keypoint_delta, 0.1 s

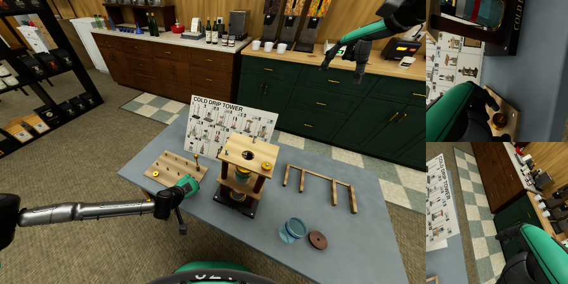R 369 180 455, 12 99 3, -32 1 95, 95, tips 15 -9 124, 24 102 126, 6 102 126, -10 40 66, -21 39 60. L -114 624 321, -31 84 45, -83 0 -56, 26, tips 15 -18 124, 15 -75 125, 7 -44 74, -10 -40 66, -21 -39 59. Base. Head 0 43. Camera 1390, 0 72 70, 100 0 0

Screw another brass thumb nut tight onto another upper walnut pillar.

R500500500502500496499500504t500500500i500500499m500500500r500501499l500500500 L490490516523519473515519469t501500500i500501500m500500500r500500500l501500499 B500500500 E499499
